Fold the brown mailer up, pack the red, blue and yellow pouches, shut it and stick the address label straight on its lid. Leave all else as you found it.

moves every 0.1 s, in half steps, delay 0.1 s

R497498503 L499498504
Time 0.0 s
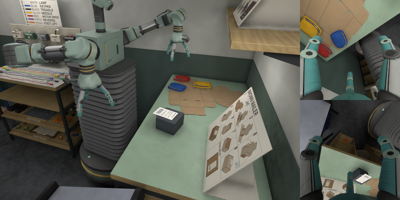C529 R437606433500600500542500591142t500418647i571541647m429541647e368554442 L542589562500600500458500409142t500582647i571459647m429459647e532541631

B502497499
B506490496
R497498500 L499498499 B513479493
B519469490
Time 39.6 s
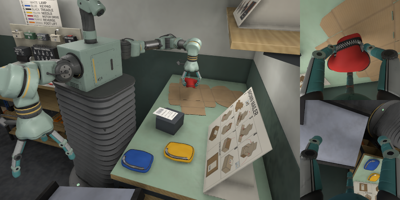C529 R420606359500600500555500584142t500418647i571541647m429541647e352555378 L561626532500600500516500599068t500545646i531483649m461477647e533577596

L440488343499576499500
L434490346499576499500
L427490350499574501500
L420494357499572501500
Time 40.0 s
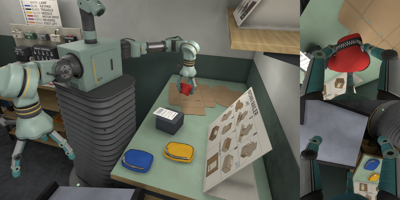C529 R420606359500600500555500583142t500418647i571541647m429541647e352555378 L552625508500600500553499585068t500545646i531483649m461477647e542577580

L416494364499570501500
L410498370499568499500
L404498375500566500500
L400498379499566501500
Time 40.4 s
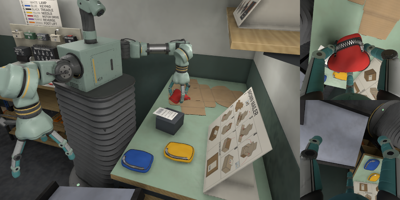C529 R420606359500600500555500584142t500418647i571541647m429541647e352555378 L536625481500600501585499552068t500545646i531483649m461477647e549575549

L399498381499566501500
L400500382497566500500
L400500382497566500500
L399500384499566501500
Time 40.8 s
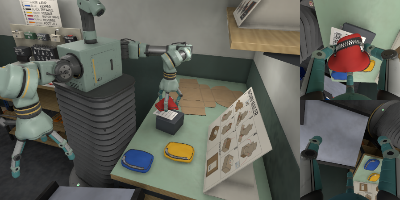C529 R420606359500600500555500584142t500418647i571541647m429541647e352555378 L520625463500600500598500520068t500545646i531483649m461477647e548574530

L399502384499566501500
L403516388500562500500
L413536401499556499500
L437564430497540500500
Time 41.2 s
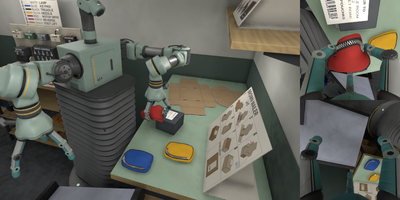C529 R420606359500600500555500583142t500418647i571541647m429541647e352555378 L502628440500600501597500478068t500545646i530483649m461477647e537573500

L463586460497522500500
L486600486499510501500
L496602499
L499588501
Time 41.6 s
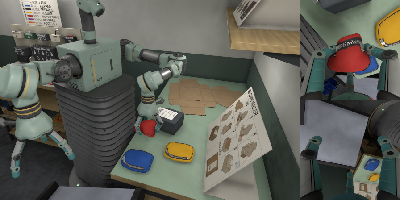C529 R420606359500600500555500584142t500418647i571541647m429541647e352554378 L497642435500600501595500468068t500545646i530483649m461477647e534580495

L497568503
L499540501
hold
hold
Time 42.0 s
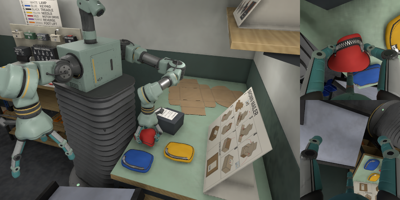C529 R420606359500600500555500584142t500418647i571541647m429541647e352555378 L497653435500600500594500467068t500545646i530483649m461477647e533589495

hold
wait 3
L500498506
hold
hold
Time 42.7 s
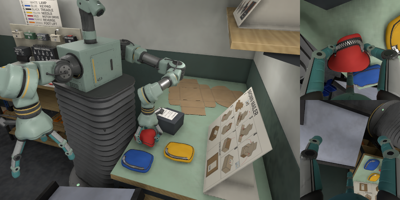C529 R420606359500600500555500584142t500418647i571541647m429541647e352555378 L497653435500600500595500467068t500545646i530483649m461477647e533589495

hold
L500496503
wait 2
Lt500505502i505497501m496498501
L500498503t500516503i519489502m485492503
Lt500527502i532481500m477487502
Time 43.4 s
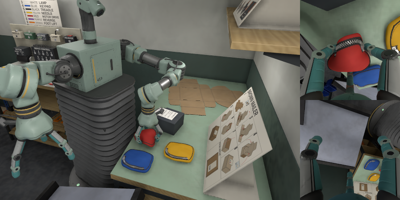C529 R420606359500600500555500584142t500418647i571541647m429541647e352555378 L497653435500600500595500467074t500548648i533481649m458476647e533589495

Lt500529499i534480497m477487500
Lt500518498m482489497
Lt500510497
Lt500506498i504498498
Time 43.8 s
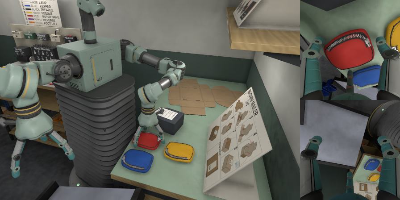C529 R420606359500600500555500584142t500418647i571541647m429541647e352555378 L497653435500600500595500467142t500579648i569460648m432461648e533589496

Lt500504499
Lt500501500
hold
hold
Lt500499500
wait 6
R514496514t500504500i497498500m503498500 L500460503t500495500i496502500m504502500
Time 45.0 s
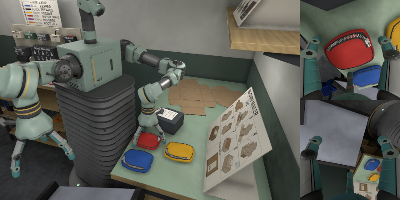C529 R420606359500600500555500584142t500418647i571541647m429541647e352555378 L497653435500600500595500467142t500582647i571459647m429459647e533589496

R530496524t500512500i490494500m510494500 L501424504500498500500t500488500i489506500m510506500
R541496533i490494500m510494500 L513394510499492499500t500488500m510506500
R544498536t500510499i491495499m509495499 L524392518500486500500t500491500i491505500m509505500
R547498536t500506500i491495500m509495500 L537392526500480500500t500494500i490506500m509505500
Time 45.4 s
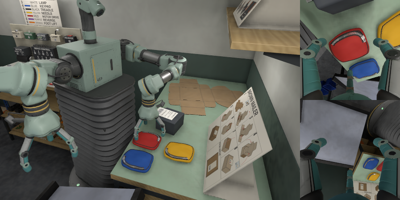C529 R426606363499600500555500584122t500431647i560534647m440534647e357550376 L499639436500600500596500471122t500569647i560465647m440465647e535580497

R544496533t500505500i490495500m510495500 L544400530500478500500t500495500i490506500m509505500
R530496524t500505500i490494500m510494500 L531428523500484500500t500495500i490506500m509505500
R514496514t500506500i490494500m510494500 L517462514t500494500i490506500m509506500
R503498506t500508500i490494500m510494500 Lt500493500i490506500m509506500
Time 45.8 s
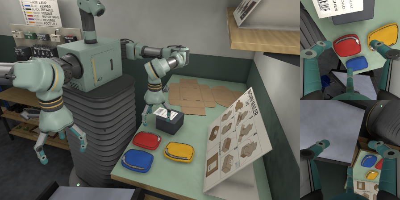C529 R432606367499600500555500584102t500437647i549529647m451529647e362546376 L505626440500600500598500480102t500563647i549472647m450471647e538572501

Rt500508500i490494499m510494499 Lt500492500i490506499m510506500
Rt500509500i490494495m510494495 Lt500491500i490506495m510506497
Rt500509500i490494491m510494491 Lt500491500i490506490m510506493
Rt500509500i489493487m511493487 Lt500492500i489506488m511506489
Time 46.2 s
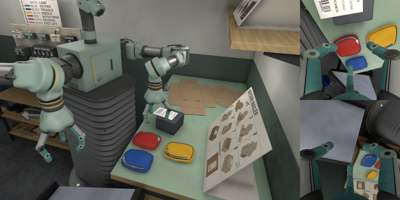C529 R432606367500600500555500583075t500447647i536521644m464521644e362546375 L505626440500600500598500481076t500552647i536479644m462478645e538571502

R500494506t500511495i496498494m504498494 Lt500489495i496502494m509505488
R499494507t500512491i496498495m504498495 Lt500488491i496502495m504502494
Rt500511489 L499498504t500488489m502501497
Rt500511493i496498497m504498497 Lt500489493i496502498m503502498
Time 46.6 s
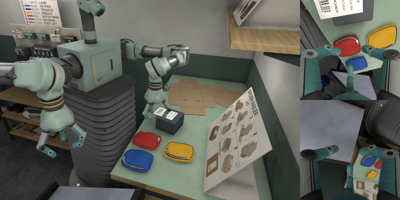C529 R432606368500600500555500583051t500464638i528516634m472516634e362546375 L505626440500600500598500481051t500536638i527484633m472484634e538571502

Rt500512498i487492492m513492492 Lt500487497i488507493m513507492
Rt500499500i500500499m500500499 L500498503t500501500i500500499m500500499
Rt500498497i503502502m497502502 Lt500502497i503498501
Rt500497498 B500500501
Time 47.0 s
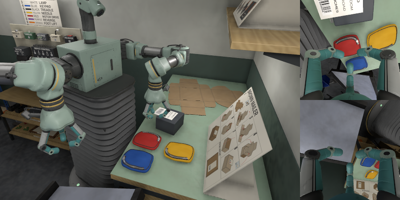C529 R432606368500600500555500583042t500469635i524514631m476514631e362546376 L505626440500600500598500481041t500531635i524486631m476486631e538571502

Lm497498502 B498502508
Rt500500499 B495505521
B491508535
R500492508 B488511548
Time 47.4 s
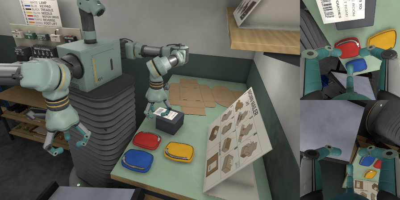C529 R437606369500600501552499586046t500469633i527515633m474515633e365546375 L507626445500600500599500485046t500531633i526485633m473484633e538571506

B485514559
B483516568
B482517573
B481518576
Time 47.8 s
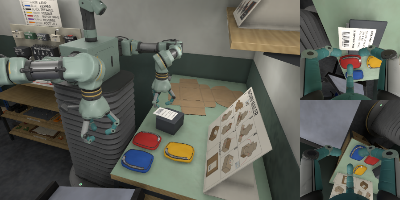C529 R458605384500600500536500593046t500469633i527515633m473515633e385546376 L514626470500600500600500503046t500531633i526485633m473484633e534571534

B481518576
B481517573
B483515567
B486513559
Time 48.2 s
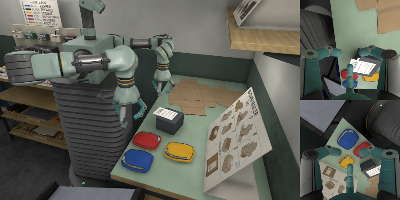C529 R481605406500600500515500599046t500469633i527515633m473515633e411546382 L516626502500600500597500524046t500531633i526485633m473484633e522571568

B489511548
B491508535
B495505520
hold
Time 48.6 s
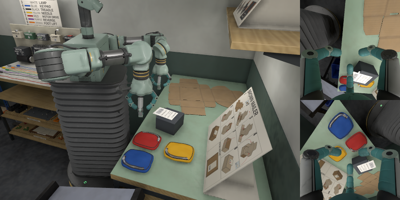C529 R491605420500600500502500600046t500469633i527515633m473515633e427546389 L514626520500600500593500536046t500531633i526485633m473484633e510571589

hold
hold
hold
hold
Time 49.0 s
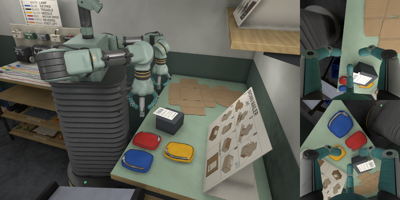C529 R492606420500600500501500600046t500469633i527515633m473515633e428546390 L514626520500600500593500537046t500531633i526485633m473484633e509571591

L532514530500494500500
L569534555500488500500
R499498501 L597548575500484500500
L603552581500484500500
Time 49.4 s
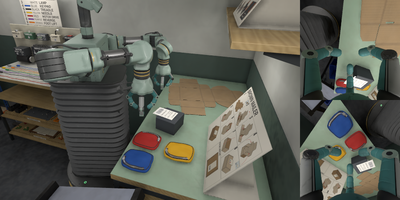C529 R492605421500600500501500600046t500469633i527515633m473515633e428546390 L524631527500600500591500542046t500531633i526485633m473484633e508573596

L603550581499484499500
L604550580499484499500
L603550581499484499500
L604550580501484499500
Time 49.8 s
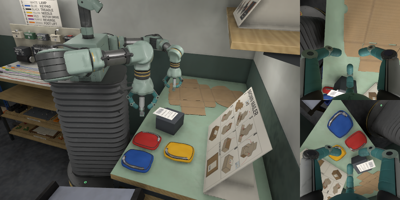C529 R492605421500600500501500600046t500469633i527515633m473515633e428546390 L540639539499600500587501549046t500531633i526484633m473484633e507577602

L604552582500482497500
L603552581500482497500
L603550581500482497500
L597548575500484500500
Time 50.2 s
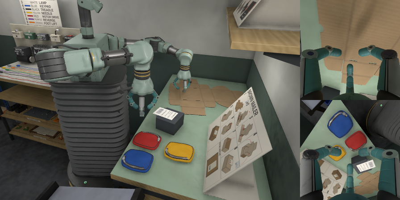C529 R492606421500600500501500600046t500469633i527515633m473515633e428546389 L560649555500600500581501559046t500531633i526484633m473484633e507583601

L569532553
hold
L507500507500498497500
hold
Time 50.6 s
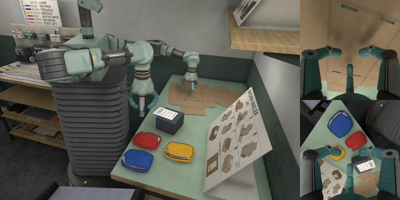C529 R492606420500600500501500600046t500469633i527515633m473515633e428546389 L569654561499600500578501562046t500531633i526484633m473484633e508585595

hold
hold
L497498500
R496500499500502500500
R494502497503504500500
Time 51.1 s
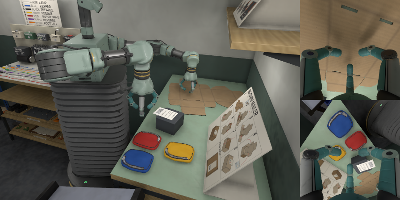C529 R492606421500600500501500600046t500469633i527515633m473515633e428546389 L569654561500600500578500563046t500531633i526485633m473484633e508585596

R490504496504508499500
R489508494507510499500e487516493
R486512494507512499500e484518493
R486516494510514499500e483522491
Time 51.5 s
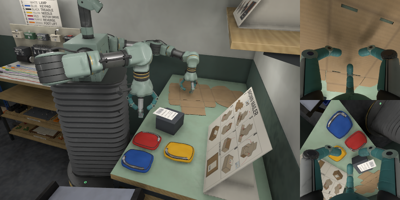C529 R491607420500600503505497600046t500469633i527515633m473515633e427549388 L569654561500600500578500563046t500531633i526484633m473484633e508585596

R486520497511516497500e484534490
R487526499514518497500e483540489
R489530503516520499500e486546489
R489534508517520500500e489554489
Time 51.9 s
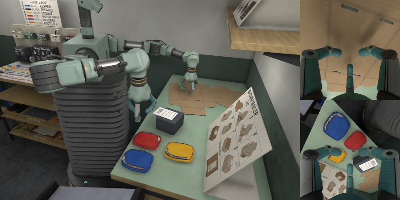C529 R489611419502599510516489598046t500469633i527515633m473515633e422557386 L569654561500600500578500563046t500531633i526484633m473484633e508585596

R493538516520518500500e493558490
R496542524521516502500
R501542533523516500500e504570493
R504544544524514502500e511578494
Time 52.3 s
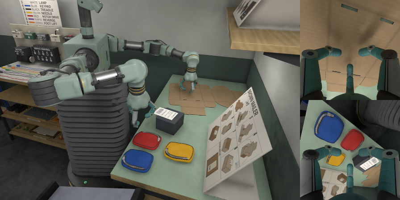C529 R489617421503598520525479595046t500469633i527515633m473515633e421565384 L569654561500600500578500563046t500531633i526484633m473484633e508585596

R508542554524512502500e520584497
R514542565523508503500e531582500
R521536575523506503500e544584507
R527532586521502504500e561582513
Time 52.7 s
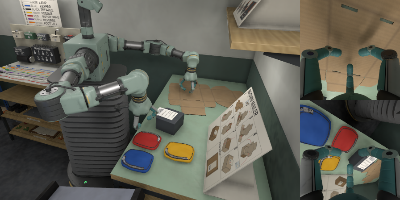C529 R491625430504594534533467589046t500469633i527515633m473515633e423577384 L569653561500600500578500563046t500531633i526484633m473484633e508585596

R532526598521498504500e575572519
R534520605518494504500e582560523
R532512609516490504500e590548529
R531504613511488506500e597538533
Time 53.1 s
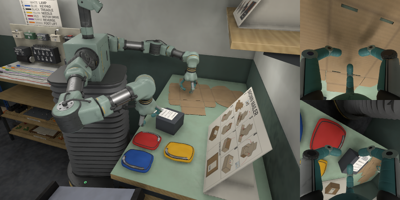C529 R496630446501589545534457584046t500469633i527515633m473515633e434589386 L569654561500600500578500563046t500531633i526484633m473484633e508585596

R529496612507486504500e603524539
R526492612503486503500e609508544
R522486608499484501500e606494547
R517484602493484501500e606478550
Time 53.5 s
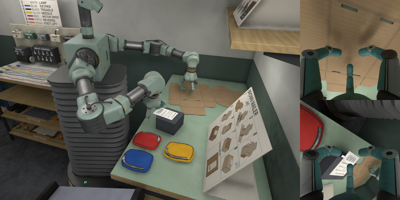C529 R502631467494587549528454584046t500469633i527515633m473515633e455594394 L569654561500600500578500563046t500531633i526484633m473484633e508585596

R512482595489484500500e602470554
R510482586486484500500e595456553
R507480578483486497500e587444554
R504480566480488497500e580436555
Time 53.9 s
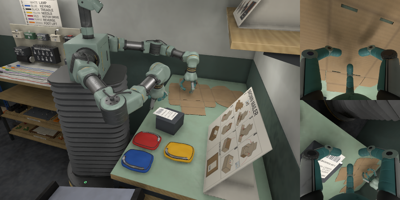C529 R504629481490589544520459589046t500469633i527515633m473515633e468589401 L569654561500600500578500563046t500531633i526484633m473484633e508585596

R503482557476488496500e573432557
R503482545475490494500e565430557
R503484537475492491500e554428554
R503484528475494491500e544426550
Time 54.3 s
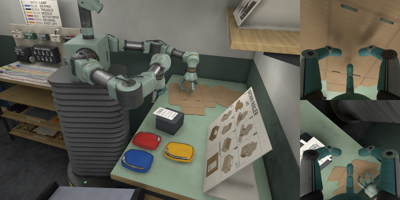C529 R505626491489594531513471595046t500469633i527515633m473515633e481578411 L569654561500600500578500563046t500531633i526484633m473484633e508585596

R503486520475496491500e538426552
R504486513476498493500e530430547
R507486507477498491500e524438544
R506486503480500491500e517440540
